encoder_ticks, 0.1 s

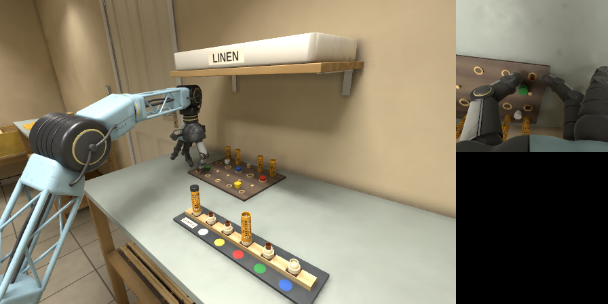R joints -21 29 16 62 -8 90 -70, 696 369 53, 0 -1 -100, -26 97 -1, 39, tips 0 -32 176, 30 121 160, 0 30 179, -30 125 157. Torso joints 78. Camera 358 -481 416, 48 81 -33, 85 -52 -5
1810,2376,2233,2751,1956,3077,1252,39,0,-32,176,30,121,160,0,30,179,-30,125,157,78

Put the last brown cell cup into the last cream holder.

1808,2391,2232,2728,1953,3082,1251,39,0,-33,176,30,125,156,0,29,179,-30,124,158,78
